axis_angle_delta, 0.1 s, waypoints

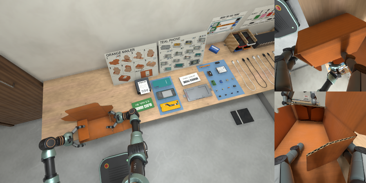R 491 -85 22, 11 93 -34, 99 -6 16, 87, tips 0 -53 145, 12 52 147, -12 51 147. L 410 91 82, 14 -55 -82, 92 -23 31, 110, tips 0 64 145, 12 -65 146, -12 -62 147. Base. Camera 221 -301 1094, 39 -7 -92, -24 -97 -3

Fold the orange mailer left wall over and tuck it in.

right position: -0.1 0.0 -0.9; rotation: -0.49 -0.78 -0.39 2.0; gripper: 8.5; thumb: 0.0 -0.1 0.0; index: 0.0 -0.4 0.0; middle: 0.0 0.0 0.0
left position: 0.2 0.0 -0.2; rotation: 0.53 0.81 -0.24 1.4; gripper: 10.9; thumb: 0.0 0.1 0.0; index: 0.0 0.4 0.1; middle: 0.0 0.0 0.0
base: 0.0 0.0 0.0
